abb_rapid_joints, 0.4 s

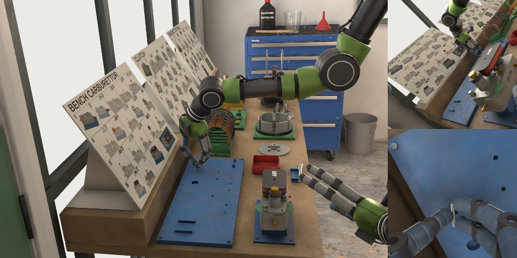R joints 6 20 67 -16 -52 -154, 637 -302 35, -3 2 -100, -89 45 4, 0, tips 0 -8 145, 12 9 147, -12 9 147. L joints 31 -19 101 59 -108 -63, 380 136 163, 56 -83 6, -51 -40 -76, 126, tips 0 75 145, 12 -74 147, -12 -74 147. Torso joints 776. Base. Camera 622 869 608, 1 -93 -37, -100 1 -6
T_ROB_R: MoveAbsJ [6.1,19.8,67.4,-15.8,-52.1,-153.6], vmax, fine, tool0;
T_ROB_R: g_MoveTo 0.0;
T_ROB_R: Set_thumb [0.0,-7.5,145.3];
T_ROB_R: Set_index [11.5,9.3,146.6];
T_ROB_R: Set_middle [-11.5,9.2,146.6];
T_ROB_L: MoveAbsJ [31.4,-19.2,101.2,58.7,-108.1,-63.4], vmax, fine, tool0;
T_ROB_L: g_MoveTo 126.1;
T_ROB_L: Set_thumb [0.0,75.2,145.4];
T_ROB_L: Set_index [11.5,-74.1,146.5];
T_ROB_L: Set_middle [-11.5,-74.1,146.5];
Set_torso [776.4];
Set_base [0.0,0.0,0.0];

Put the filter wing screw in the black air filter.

T_ROB_R: MoveAbsJ [6.1,19.4,70.8,-15.2,-55.0,-154.6], vmax, fine, tool0;
T_ROB_R: Set_thumb [0.0,-0.4,142.8];
T_ROB_R: Set_index [11.5,5.5,145.2];
T_ROB_R: Set_middle [-11.5,5.4,145.2];
Set_base [-0.1,-0.1,0.0];
